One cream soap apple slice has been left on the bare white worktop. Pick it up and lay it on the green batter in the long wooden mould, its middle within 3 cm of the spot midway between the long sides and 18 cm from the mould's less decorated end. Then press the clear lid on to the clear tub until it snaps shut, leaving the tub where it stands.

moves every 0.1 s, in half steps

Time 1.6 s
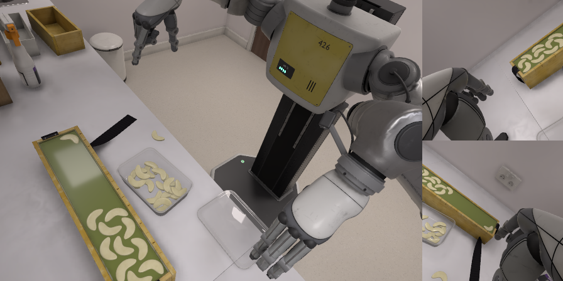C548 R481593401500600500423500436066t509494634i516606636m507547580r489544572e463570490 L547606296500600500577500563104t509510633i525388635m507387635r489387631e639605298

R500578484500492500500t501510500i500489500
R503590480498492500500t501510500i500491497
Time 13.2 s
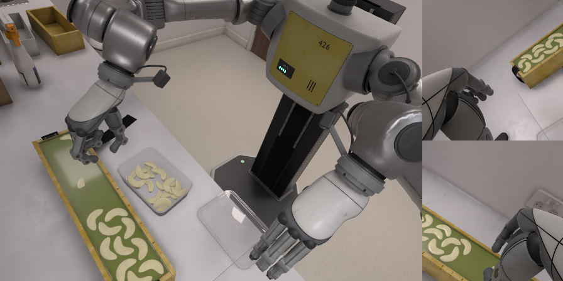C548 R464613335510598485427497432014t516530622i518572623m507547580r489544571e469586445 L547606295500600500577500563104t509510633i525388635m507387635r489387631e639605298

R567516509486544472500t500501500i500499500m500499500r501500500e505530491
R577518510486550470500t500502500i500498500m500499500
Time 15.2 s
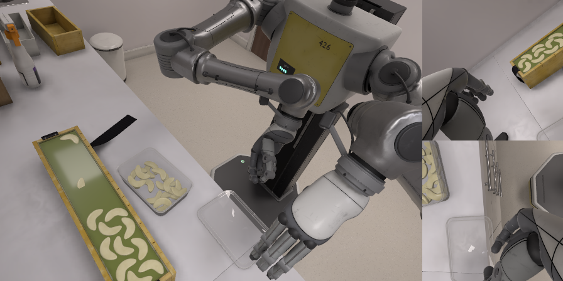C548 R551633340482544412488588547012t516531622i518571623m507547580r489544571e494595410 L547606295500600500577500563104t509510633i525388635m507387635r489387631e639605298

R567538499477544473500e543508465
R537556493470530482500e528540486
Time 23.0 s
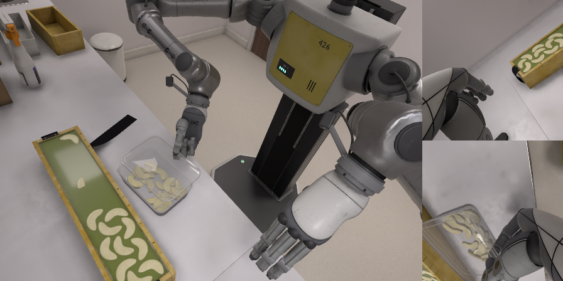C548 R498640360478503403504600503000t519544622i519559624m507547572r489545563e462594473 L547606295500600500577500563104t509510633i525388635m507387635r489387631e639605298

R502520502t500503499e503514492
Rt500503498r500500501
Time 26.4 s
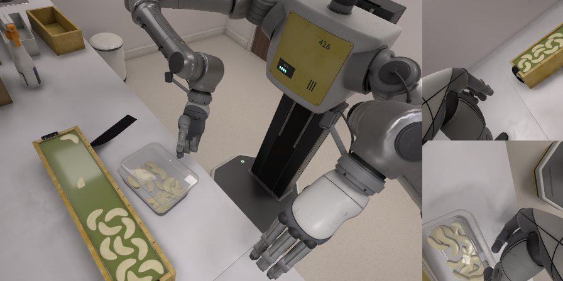C548 R499641362480534408508594533014t516530622i518572624m507547580r489543571e463581464 L547606295500600500577500563104t509510633i525388635m507387635r489387631e640605298

R485500488
R491500491
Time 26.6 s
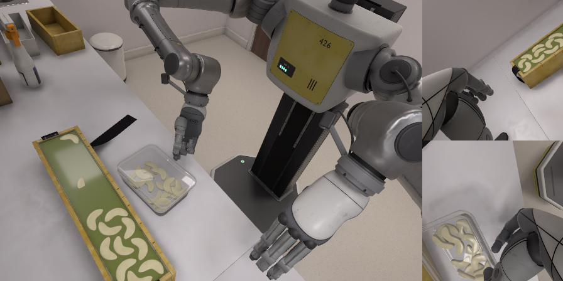C548 R498641360480534408508594533014t516530622i518572624m507547580r489543571e463580464 L547606295500600500577500563104t509510633i525388635m507387635r489387631e640604298

R491498491
R493498493
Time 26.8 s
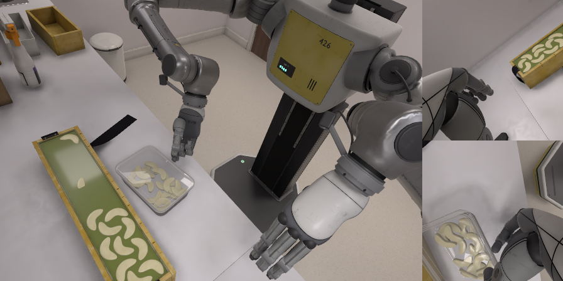C548 R496641359480534408508594533014t516530622i518572624m507547580r489543571e463581463 L547606295500600500577500563104t509510633i525388635m507387635r489387631e640604298

R494498497
R496498499
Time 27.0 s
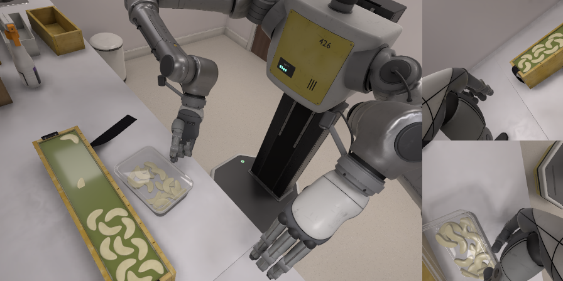C548 R496641358480534408508594533014t516530622i518572624m507547580r489543571e463581463 L547606295500600500577500563104t509510633i525388635m507387635r489387631e640604298

R498498500
hold
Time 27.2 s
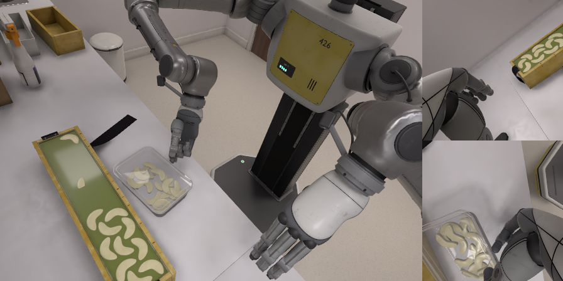C548 R496641358480534408508594533014t516530622i518572624m507547580r489543571e463581463 L547606296500600500577500563104t509510633i525388635m507387635r489387631e640604298

R501498504
R503498521
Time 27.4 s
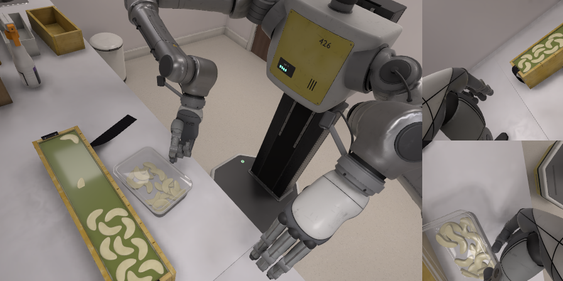C548 R496641358480534408508594533014t516530622i518572624m507547580r489543571e463581463 L547606295500600500577500563104t509510633i525388635m507387635r489387631e640604298

R501498538
R483498552
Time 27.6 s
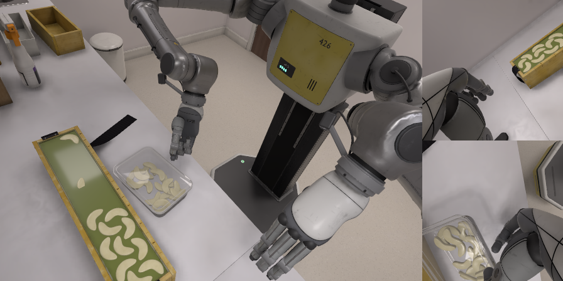C548 R496641361480534408508594533014t516530622i518572624m507547580r489543571e463581466 L547606295500600500577500563104t509510633i525388635m507387635r489387631e640604298

R461500561
R442500567e494484590
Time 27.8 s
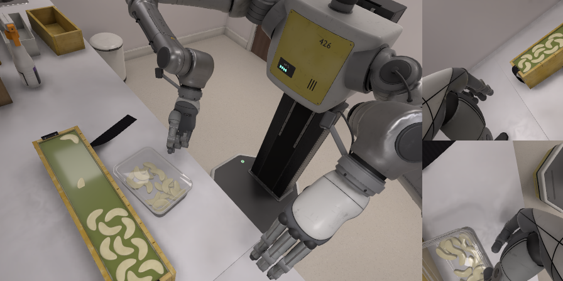C548 R492641367480534408508594533014t516530622i518572624m507547580r489543571e462580474 L547606295500600500577500563104t509510633i525388635m507387635r489387631e640604298

R435498566
R433498545
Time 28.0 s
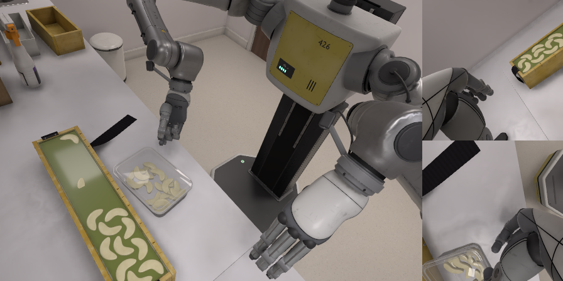C548 R485641374480534408508594533014t516530622i518572624m507547580r489543571e461578484 L547606296500600500578500563104t509510633i525388635m507387635r489387631e639605298

R437498518
R449500491
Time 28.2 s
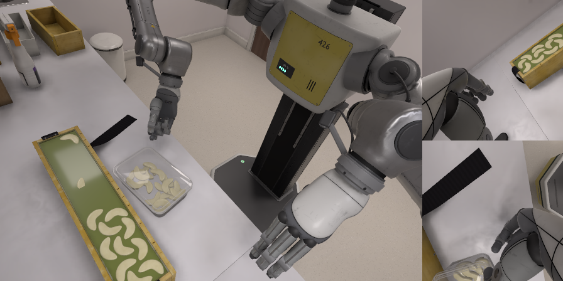C548 R478641377480534408508594533014t516530622i518572624m507547580r489543571e462578489 L547606296500600500577500563104t509510633i525388635m507387635r489387631e639605298

R461500475
R480500469
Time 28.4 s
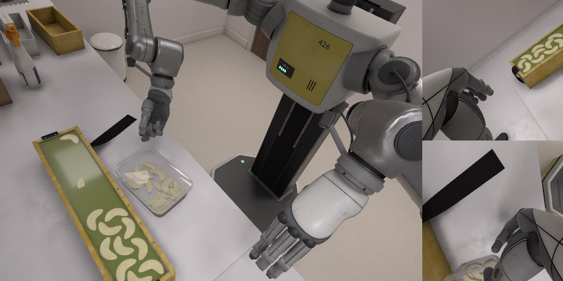C548 R473642374480534408508594533014t516530622i518572624m507547580r489543571e461578488 L547606296500600500577500563104t509510633i525388635m507387635r489387631e639605298

R498498473
R509496481
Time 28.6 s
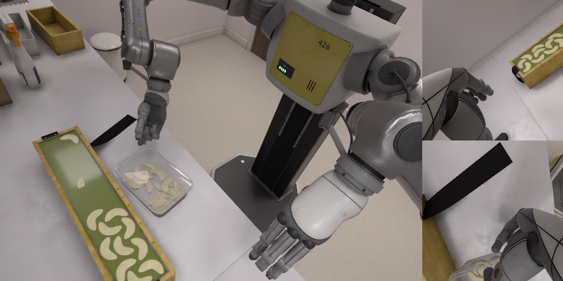C548 R473642371480534408508594533014t516530622i518572624m507547580r489543571e461579486 L547606296500600500577500563104t509510633i525388635m507387635r489387631e639605298

R510496487
R509498491
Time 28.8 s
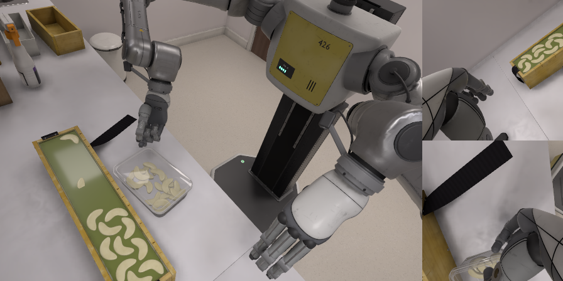C548 R474641369480534408508594533014t516530622i518572624m507547580r489543571e461579484 L547606296500600500577500563104t509510633i525388635m507387635r489387631e639605298

R509498493
R506498497
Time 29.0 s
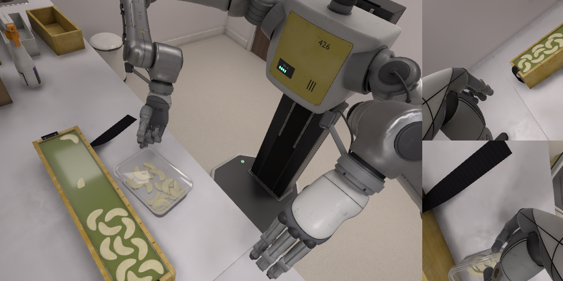C548 R474641368480534408508594533014t516530622i518572624m507547580r489543571e461579482 L547606296500600500577500563104t509510633i525388635m507387635r489387631e639605298

R506498499
hold
